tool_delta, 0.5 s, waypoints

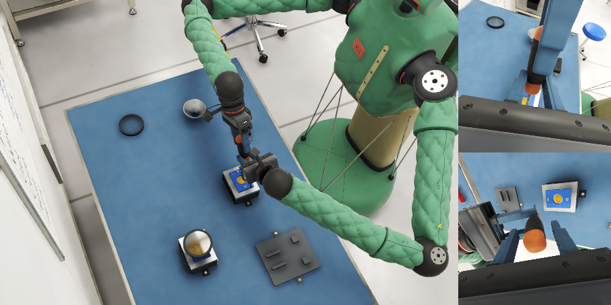R 116 1507 897, 24 87 -43, -43 50 76, 56. L 128 1545 875, -41 55 73, 87 0 49, 28. Base. Camera 1766, 4 87 50, 100 -5 0

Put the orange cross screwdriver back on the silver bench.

R500533412489500500540 L498495478500498502472 B500500500
